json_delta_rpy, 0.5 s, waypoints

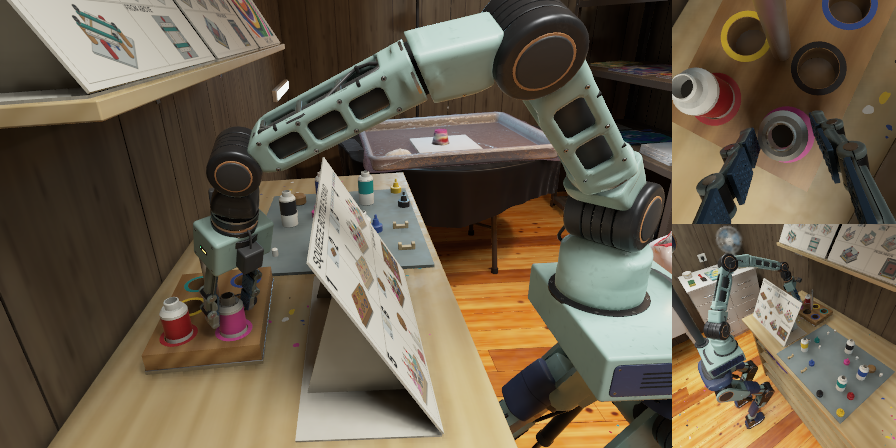R 639 37 939, 25 -28 -93, -72 -70 2, 53. Base. Camera 432 651 1342, 4 -92 -40, -100 -1 -7

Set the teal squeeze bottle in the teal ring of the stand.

{"arm": {"position": {"x": -0.1, "y": -2.3, "z": 34.5}, "rotation": {"roll": 0.0, "pitch": -0.1, "yaw": 0.0}}, "base": {"forward": -0.1, "left": 0.1, "turn_left": 0.0}}
